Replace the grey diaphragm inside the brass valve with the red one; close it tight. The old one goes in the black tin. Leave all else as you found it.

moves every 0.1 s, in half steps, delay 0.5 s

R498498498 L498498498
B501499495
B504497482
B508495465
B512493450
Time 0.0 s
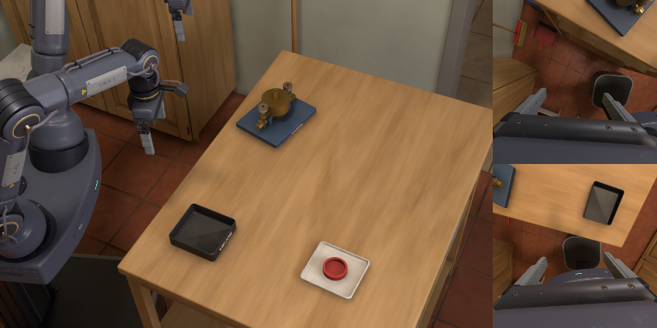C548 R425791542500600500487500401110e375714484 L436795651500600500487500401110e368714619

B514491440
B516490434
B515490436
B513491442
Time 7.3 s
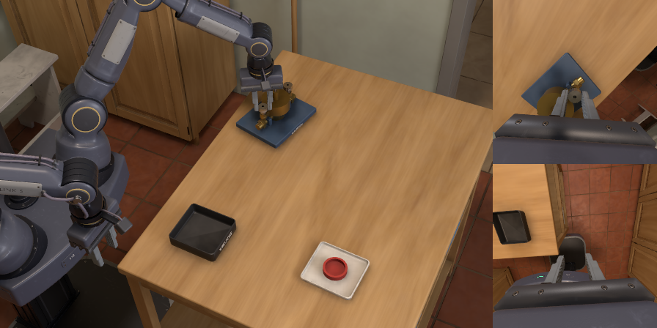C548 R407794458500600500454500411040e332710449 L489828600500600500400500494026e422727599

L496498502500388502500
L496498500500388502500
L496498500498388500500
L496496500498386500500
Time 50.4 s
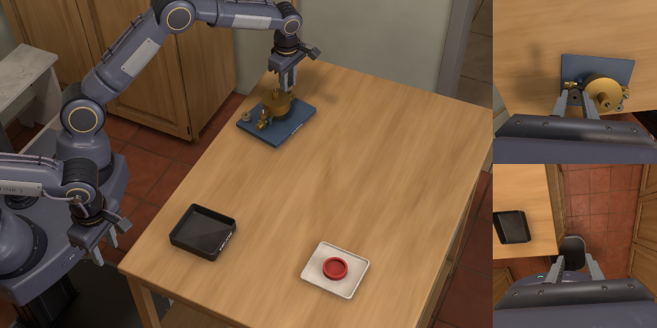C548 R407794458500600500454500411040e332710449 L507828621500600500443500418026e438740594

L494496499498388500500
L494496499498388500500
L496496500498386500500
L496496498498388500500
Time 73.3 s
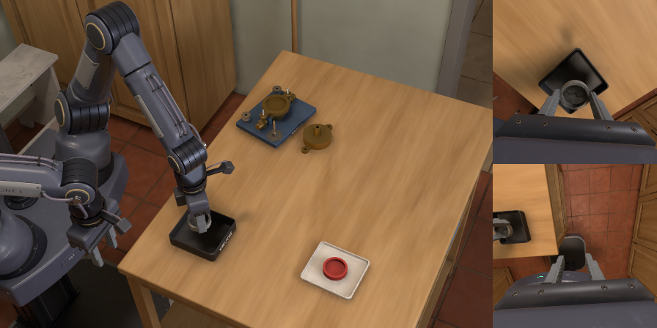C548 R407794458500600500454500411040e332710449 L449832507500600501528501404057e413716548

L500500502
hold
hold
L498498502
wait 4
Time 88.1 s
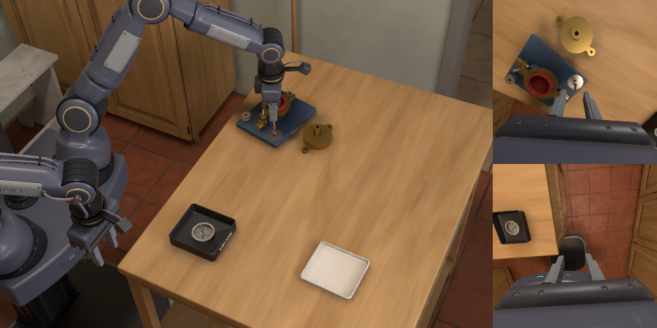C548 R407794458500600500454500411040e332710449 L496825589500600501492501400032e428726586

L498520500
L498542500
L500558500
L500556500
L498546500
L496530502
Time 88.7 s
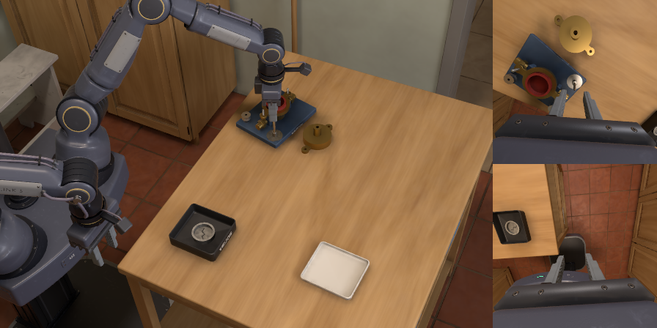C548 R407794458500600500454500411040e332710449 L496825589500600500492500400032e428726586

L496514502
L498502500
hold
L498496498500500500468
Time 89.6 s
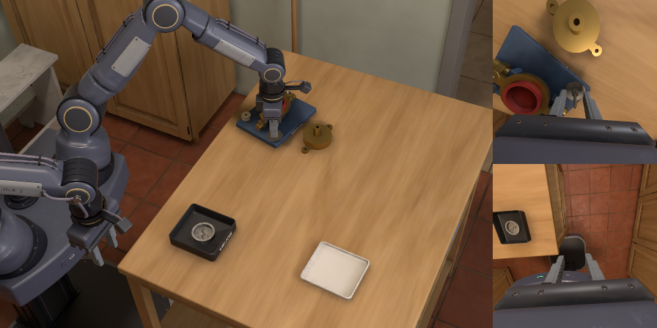C548 R407794458500600500454500411040e332710449 L496840589500600500492500400032e435732586

hold
hold
L498476500
L498450500
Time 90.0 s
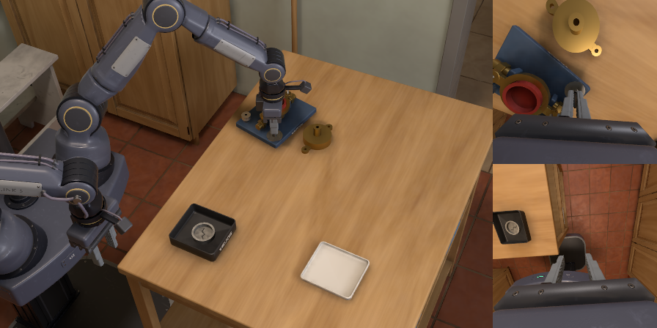C548 R407794458500600500454500411040e332710449 L496840589500600500492500400005e435732586

L498422500
L497408506
L500426536
L505454571
L505482589
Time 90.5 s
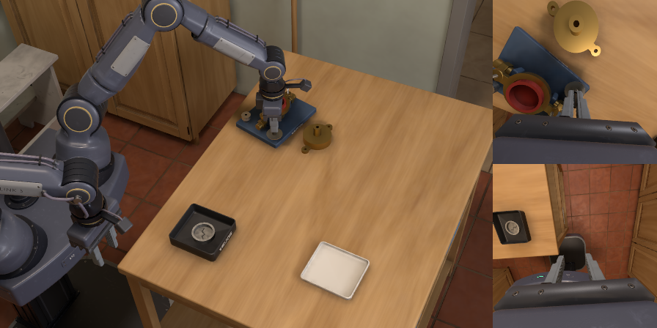C548 R407794458500600500454500411040e332710449 L496839589500600500492500400005e434731586

L506498585
L502512559
L499522530
L499514508
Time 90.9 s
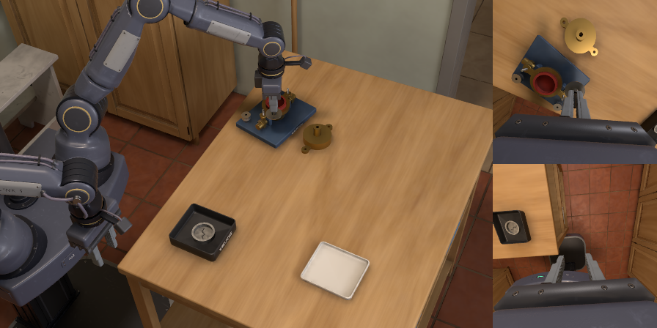C548 R407794458500600500454500411040e332710449 L496821594500600500492500400005e427726587

hold
hold
hold
hold
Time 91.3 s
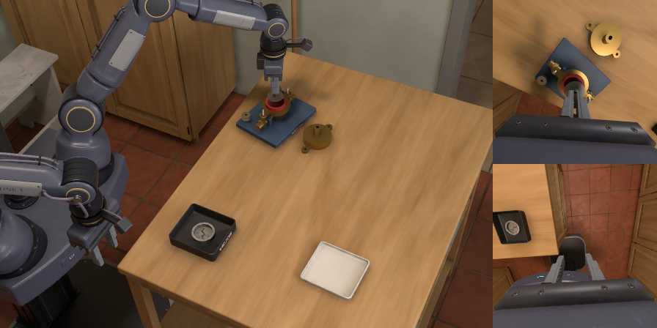C548 R407794458500600500454500411040e332710449 L498822610500600500492500400005e429729592

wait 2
L496500500
L496504500
L498506500
L498506498
L498506498
L496506500
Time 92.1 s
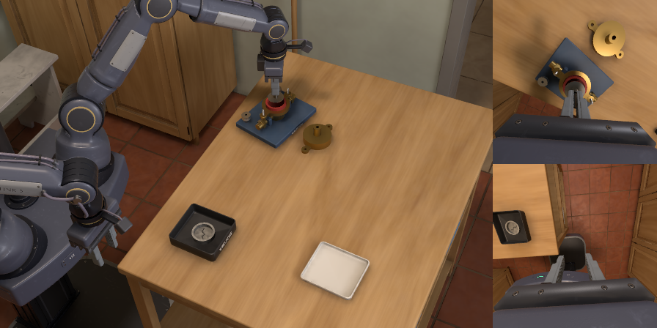C548 R407794458500600500454500411040e332710449 L498823610500600500492500400005e430730592

L498506500
L498506500
L498508500
L496508500
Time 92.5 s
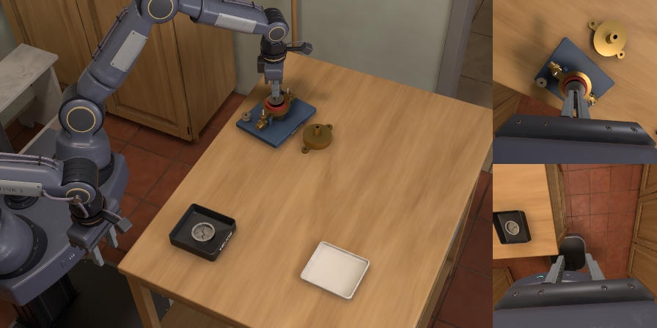C548 R407794458500600500454500411040e332710449 L498825610500600500492500400005e430730592

L496508500
L498508500
L498506500
L498502500
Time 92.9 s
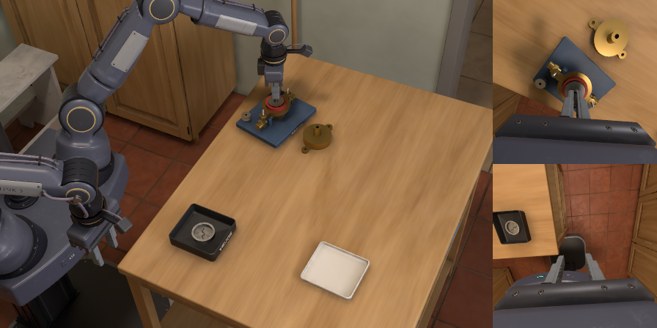C548 R407794458500600500454500411040e332710449 L498827610500600500492500400005e431731592

hold
hold
L496498498500500500519
hold
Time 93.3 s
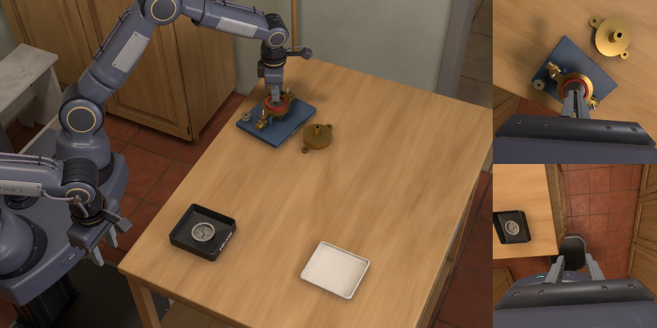C548 R407794458500600500454500411040e332710449 L498830610500600500492500400005e432732593

L498498500
hold
hold
hold
hold
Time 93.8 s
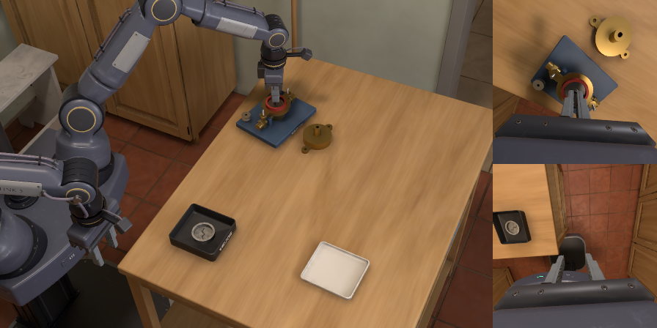C548 R407794458500600500454500411040e332710449 L498830610500600500492500400005e432732593

hold
L498476500
L500452496500502498500
L511436487500514498500
L531436475500528500500
L555462455500534500500
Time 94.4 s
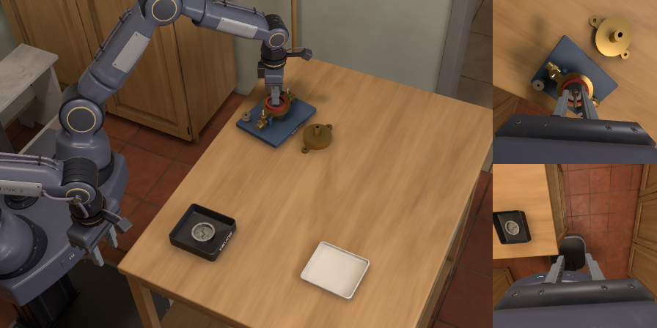C548 R407794458500600500454500411040e332710449 L498830610500600500492500400024e432732593

L574492439500536500500
L585510434500538500500
L580518438500538500512
L568540446500540500500
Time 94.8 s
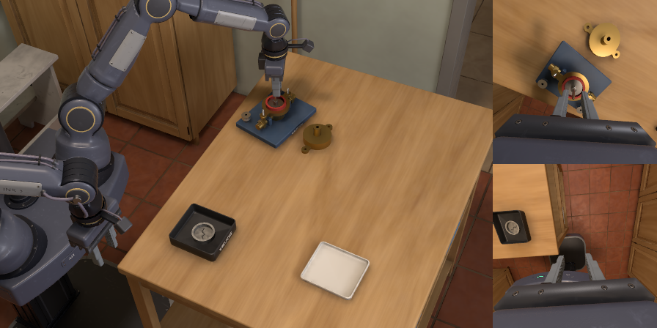C548 R407794458500600500454500411040e332710449 L500820609501600500485500401024e430729592

L546562462500540498500
L526564478500532498500
L509544493500520498500
L498522498
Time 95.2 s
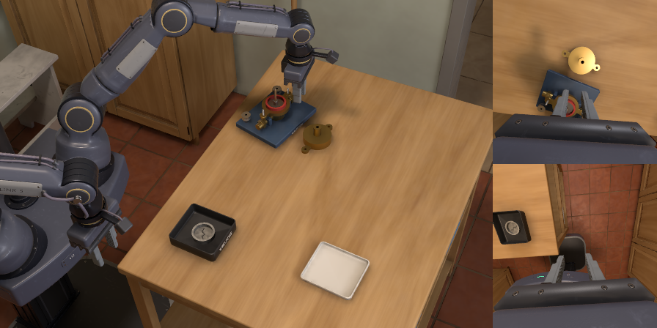C548 R407794458500600500454500411040e333710449 L514818598500600500463500407024e439737588

hold
hold
hold
hold
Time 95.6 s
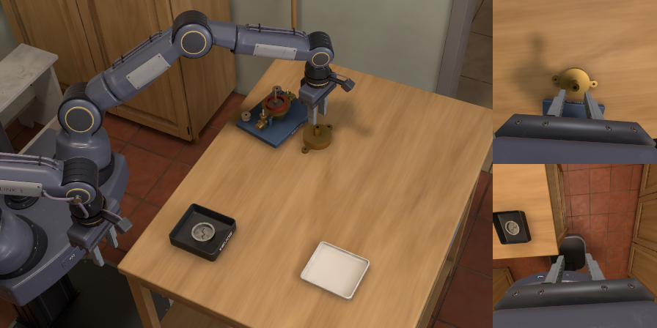C548 R407794458500600500454500411040e332710449 L526831589500600500437500422036e449750584

hold
hold
L498498500
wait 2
L498514500
L498530500
L498540500
L498538500
L498532500
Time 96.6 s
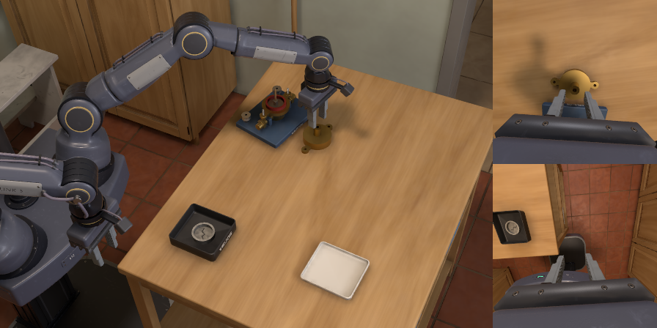C548 R407794458500600500454500411040e332710449 L525833589500600500435500424036e450752584

L498522500
L498512500
hold
hold
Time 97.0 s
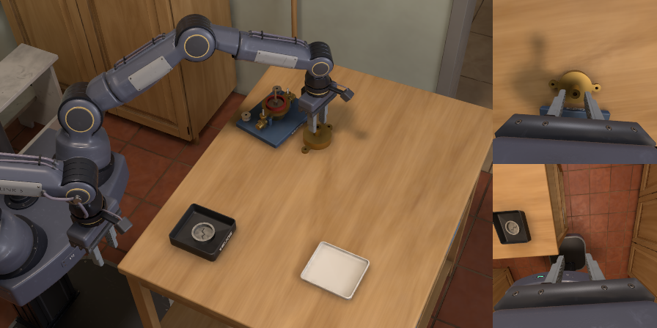C548 R407794458500600500454500411040e332710449 L526837589500600500435500424036e451754584

L496496498500500500464
hold
hold
hold
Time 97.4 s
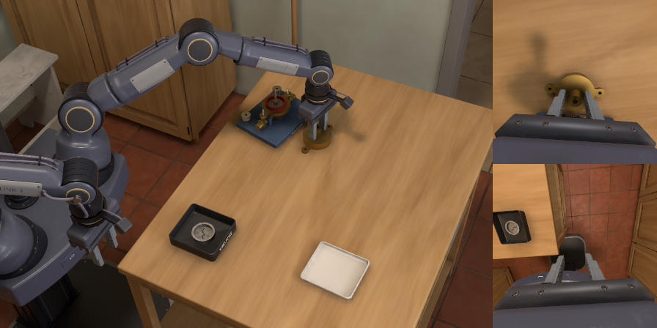C548 R407794458500600500454500411040e332710449 L526844589500600500435500424036e452757584

hold
L498498500
hold
hold
L498476500
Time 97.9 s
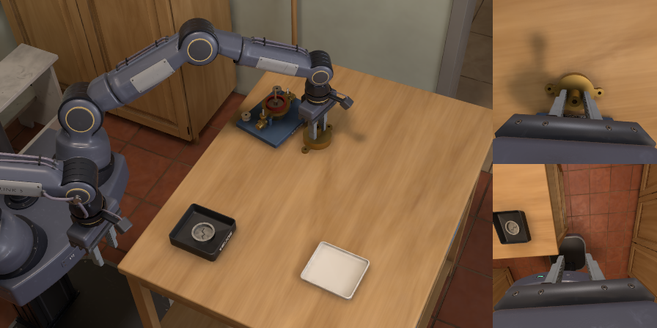C548 R407794458500600500454500411040e332710449 L526844589500600500435500424024e452756584

L498450500
L500416500
L496392500
L496380500
L489388505
L470408521
